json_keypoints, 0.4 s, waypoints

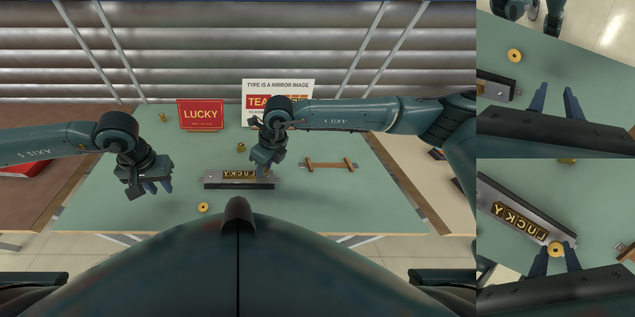R 403 -83 73, 0 2 -100, 71 -70 -1, 29. L 324 217 84, -1 -1 -100, -9 100 0, 32. Base. Head 0 51. Camera 106 0 487, 63 0 -77, 0 -100 0
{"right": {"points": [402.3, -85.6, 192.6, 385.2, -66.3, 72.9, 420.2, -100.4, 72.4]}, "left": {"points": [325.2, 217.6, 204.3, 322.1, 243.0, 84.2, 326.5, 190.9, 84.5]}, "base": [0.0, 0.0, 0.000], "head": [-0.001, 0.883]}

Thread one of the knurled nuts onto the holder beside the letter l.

{"right": {"points": [413.9, -90.3, 185.8, 405.6, -82.8, 65.9, 422.5, -94.4, 65.8]}, "left": {"points": [325.2, 217.6, 204.3, 322.0, 243.1, 84.2, 326.5, 190.9, 84.4]}, "base": [-0.2, 0.0, 0.000]}
